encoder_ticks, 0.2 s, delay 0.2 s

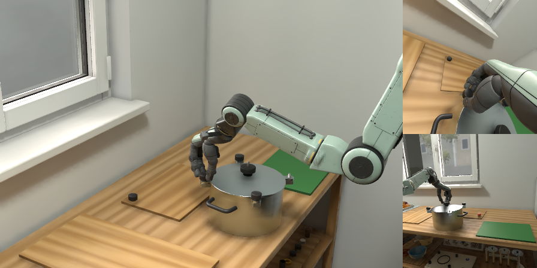R joints -22 12 96 -20 -77 33, 629 172 939, 0 1 -100, 98 -19 0, 22, tips 17 35 148, 32 75 150, 8 77 150, -13 51 68. Torso joints 770. Base. Camera -448 1210 1662, 67 -64 -37, -68 -73 2
1794,2188,3144,1826,1171,2419,22,17,35,148,32,75,150,8,77,150,-13,51,68,770,0,0,2048

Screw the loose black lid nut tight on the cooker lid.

1727,2257,3046,1656,1014,2773,7,23,42,146,30,71,149,8,73,148,-13,51,68,770,0,0,2048
